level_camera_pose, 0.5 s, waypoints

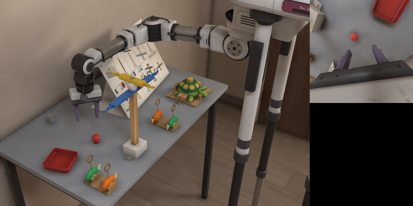R -261 926 1259, -3 100 -2, -95 -3 -31, 62. Base. Camera 1040, 0 57 82, 100 0 0
R435732565497600498405497469062 B500500500

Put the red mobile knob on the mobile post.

R442754560500600500410500456062
